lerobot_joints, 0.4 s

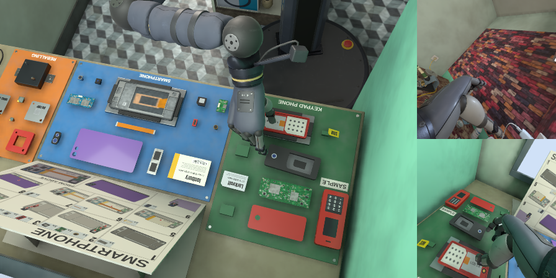R joints 49 55 -47 123 43 -83 79, 529 -212 45, 9 28 -95, 95 -32 0, 37, tips 15 11 124, 15 84 125, 6 43 74, -10 40 66, -21 39 60. L joints 15 14 8 139 1 -51 85, 537 280 286, 89 -45 5, -41 -84 -36, 96, tips 15 12 123, 21 -106 124, 4 -106 125, -13 -107 122, -28 -104 102. Torso joints 611. Camera 822 -257 804, -36 -10 -93, 5 99 -13
{"right_j1.pos": 49.3, "right_j2.pos": 54.8, "right_j3.pos": -47.1, "right_j4.pos": 123.3, "right_j5.pos": 43.1, "right_j6.pos": -83.3, "right_j7.pos": 79.0, "right_grip.pos": 39, "right_thumb_x.pos": 14.9, "right_thumb_y.pos": 11.2, "right_thumb_z.pos": 124.3, "right_index_x.pos": 15.2, "right_index_y.pos": 83.8, "right_index_z.pos": 125.3, "right_middle_x.pos": 6.4, "right_middle_y.pos": 43.5, "right_middle_z.pos": 73.9, "right_ring_x.pos": -9.7, "right_ring_y.pos": 39.9, "right_ring_z.pos": 65.9, "right_little_x.pos": -21.3, "right_little_y.pos": 39.1, "right_little_z.pos": 59.7, "left_j1.pos": 15.3, "left_j2.pos": 13.7, "left_j3.pos": 8.5, "left_j4.pos": 138.9, "left_j5.pos": 0.6, "left_j6.pos": -51.1, "left_j7.pos": 85.2, "left_grip.pos": 100, "left_thumb_x.pos": 15.0, "left_thumb_y.pos": 11.9, "left_thumb_z.pos": 123.1, "left_index_x.pos": 21.1, "left_index_y.pos": -105.6, "left_index_z.pos": 124.2, "left_middle_x.pos": 3.9, "left_middle_y.pos": -106.2, "left_middle_z.pos": 125.3, "left_ring_x.pos": -12.6, "left_ring_y.pos": -106.9, "left_ring_z.pos": 121.5, "left_little_x.pos": -28.2, "left_little_y.pos": -104.4, "left_little_z.pos": 102.2, "t1.pos": 611.0}

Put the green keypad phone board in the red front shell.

{"right_j1.pos": 52.5, "right_j2.pos": 47.0, "right_j3.pos": -47.6, "right_j4.pos": 108.5, "right_j5.pos": 42.6, "right_j6.pos": -76.5, "right_j7.pos": 73.8, "right_grip.pos": 30, "right_thumb_x.pos": 15.0, "right_thumb_y.pos": 16.1, "right_thumb_z.pos": 124.3, "right_index_x.pos": 15.3, "right_index_y.pos": 76.9, "right_index_z.pos": 125.3, "right_middle_x.pos": 6.4, "right_middle_y.pos": 43.4, "right_middle_z.pos": 73.7, "right_ring_x.pos": -9.8, "right_ring_y.pos": 40.0, "right_ring_z.pos": 65.5, "right_little_x.pos": -21.2, "right_little_y.pos": 39.4, "right_little_z.pos": 59.7, "left_j1.pos": 15.2, "left_j2.pos": 13.7, "left_j3.pos": 8.5, "left_j4.pos": 138.9, "left_j5.pos": 0.6, "left_j6.pos": -51.0, "left_j7.pos": 85.2, "left_grip.pos": 100, "left_thumb_x.pos": 15.0, "left_thumb_y.pos": 11.9, "left_thumb_z.pos": 123.1, "left_index_x.pos": 21.1, "left_index_y.pos": -105.6, "left_index_z.pos": 124.2, "left_middle_x.pos": 3.9, "left_middle_y.pos": -106.2, "left_middle_z.pos": 125.3, "left_ring_x.pos": -12.6, "left_ring_y.pos": -106.9, "left_ring_z.pos": 121.5, "left_little_x.pos": -28.2, "left_little_y.pos": -104.4, "left_little_z.pos": 102.2, "t1.pos": 611.3}
